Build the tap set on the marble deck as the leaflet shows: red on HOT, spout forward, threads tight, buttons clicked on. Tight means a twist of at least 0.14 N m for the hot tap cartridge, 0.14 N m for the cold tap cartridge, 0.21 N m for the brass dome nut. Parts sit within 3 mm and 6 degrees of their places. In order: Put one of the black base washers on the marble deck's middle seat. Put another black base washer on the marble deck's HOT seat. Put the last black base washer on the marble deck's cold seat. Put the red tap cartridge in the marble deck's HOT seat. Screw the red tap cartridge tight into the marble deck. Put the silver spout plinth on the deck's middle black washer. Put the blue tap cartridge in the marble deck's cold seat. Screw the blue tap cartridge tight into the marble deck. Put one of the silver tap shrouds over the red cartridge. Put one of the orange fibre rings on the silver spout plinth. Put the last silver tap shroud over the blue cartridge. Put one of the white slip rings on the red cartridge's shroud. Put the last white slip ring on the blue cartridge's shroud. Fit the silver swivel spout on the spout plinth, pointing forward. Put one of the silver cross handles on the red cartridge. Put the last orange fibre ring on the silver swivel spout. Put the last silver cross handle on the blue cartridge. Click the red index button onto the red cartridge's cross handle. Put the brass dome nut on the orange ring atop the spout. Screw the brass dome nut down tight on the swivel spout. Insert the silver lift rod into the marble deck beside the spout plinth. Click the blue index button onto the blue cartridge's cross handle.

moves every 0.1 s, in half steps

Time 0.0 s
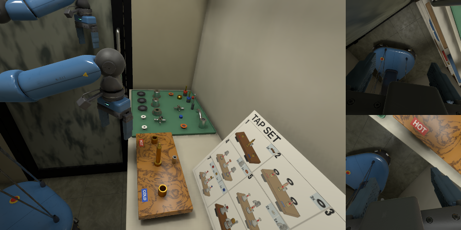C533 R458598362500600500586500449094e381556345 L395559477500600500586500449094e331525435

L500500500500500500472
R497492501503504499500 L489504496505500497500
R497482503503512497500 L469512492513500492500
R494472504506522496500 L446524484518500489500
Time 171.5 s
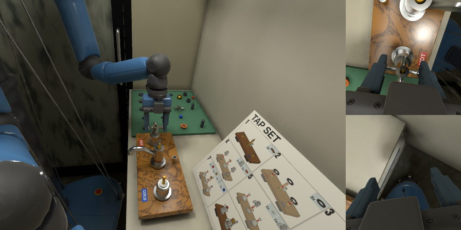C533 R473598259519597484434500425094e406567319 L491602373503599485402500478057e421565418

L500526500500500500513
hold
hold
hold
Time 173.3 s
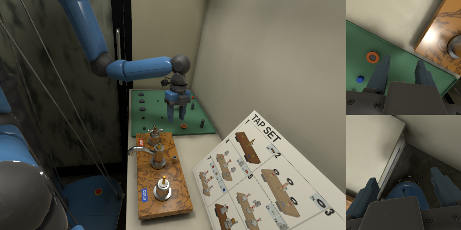C533 R473598259519597484434500425094e406567319 L512607400505599490414499448046e430563421

L556540573506476502500
L553540568504476501500
L539538551504482501500
L523534530502490501500
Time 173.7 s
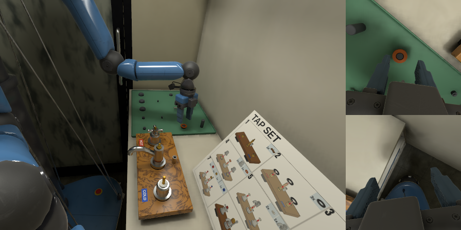C533 R473598259519597484434500425094e406567319 L522616413505600493423499436046e439560424

L509520513
L501504502502498499500
hold
hold
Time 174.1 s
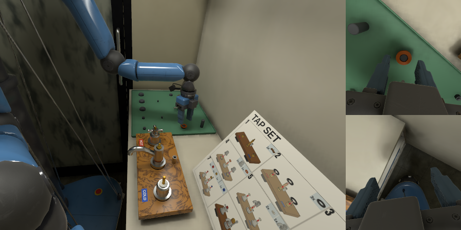C533 R473598259519597484434500425094e406567319 L522617414505600494424500435046e440559424

L500516500500502500500
L500532500
L498534499500502500500
L499528498500502500477
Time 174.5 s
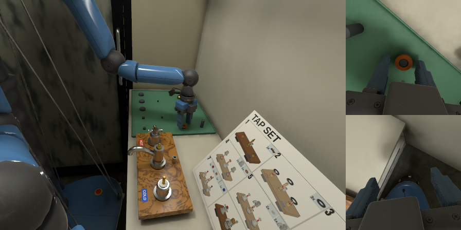C533 R473598259519597484434500425094e406567319 L522623414505600494423500436046e440559424

L500516500500500500500
L500504500500498500500
hold
hold
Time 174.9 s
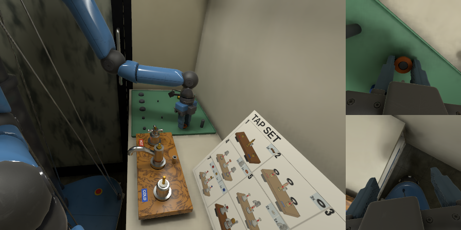C533 R473598259519597484434500425094e406567319 L522625414505600494424500435031e440559424

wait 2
L500498500
L500492500500498500490
L498474499
L497454495
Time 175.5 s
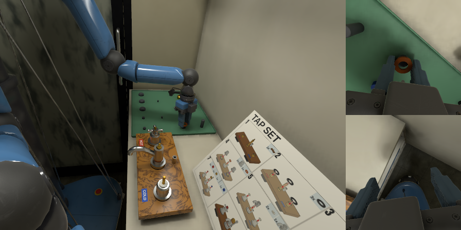C533 R473598259519597484434500425094e406567319 L522622413505600494424500435031e440559424

L492436483
L486428469
L478436448
L471450429
